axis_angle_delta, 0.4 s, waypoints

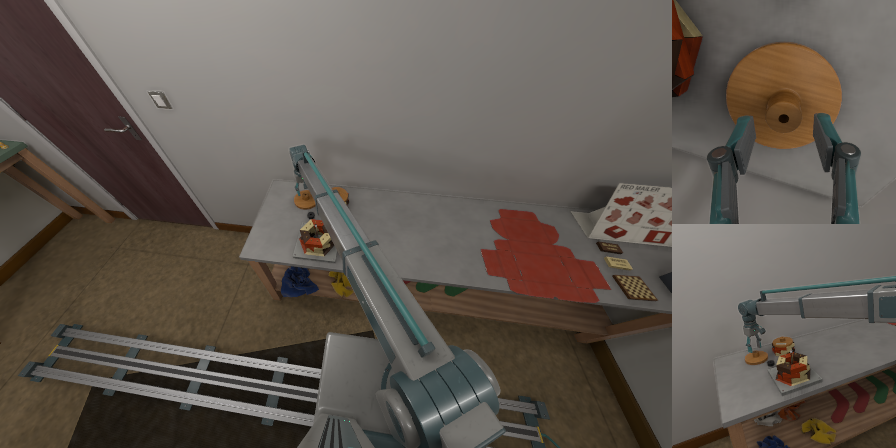R 835 453 70, 0 0 -100, -46 89 0, 53. Base. Camera 28 180 899, 60 8 -80, 14 -99 0

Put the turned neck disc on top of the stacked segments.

position: 0.0 0.0 -3.5
